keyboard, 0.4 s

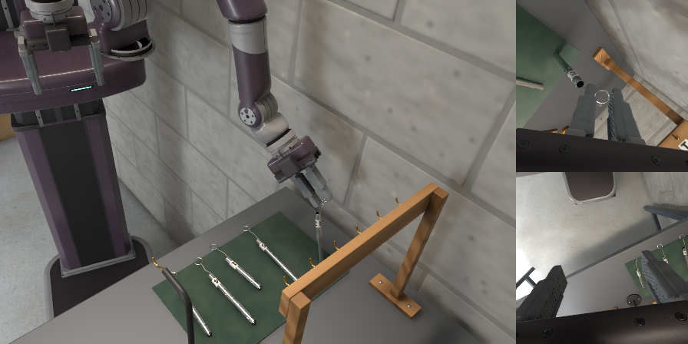R -311 432 715, 0 100 0, 92 0 39, 94. L 170 651 671, 63 65 -42, 70 -71 -6, 19. Base. Camera 810, 4 66 75, 100 -6 0

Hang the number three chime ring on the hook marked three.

L> d6 r65 s49 i24 e29 l29 x4
